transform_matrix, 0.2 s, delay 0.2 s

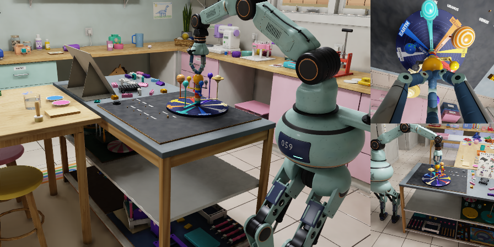R 4 -659 966, -1 -1 -100, -21 -98 2, 0, tips 0 -6 144, 6 4 144, -7 5 144. Base. Camera 1121 776 1331, -55 -76 -34, -81 58 2
matrix: 0.978 -0.208 -0.009 0.004 -0.208 -0.978 -0.014 -0.659 -0.006 0.015 -1.000 0.966; gripper: 0.000; thumb: 0.000 -0.006 0.144; index: 0.006 0.004 0.144; middle: -0.007 0.005 0.144
base: 0.000 0.000 0.000

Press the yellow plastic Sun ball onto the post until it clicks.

matrix: 0.978 -0.207 -0.007 0.006 -0.207 -0.978 0.003 -0.658 -0.008 -0.001 -1.000 0.941; thumb: 0.000 -0.005 0.144; index: 0.003 0.002 0.143; middle: -0.003 0.002 0.143
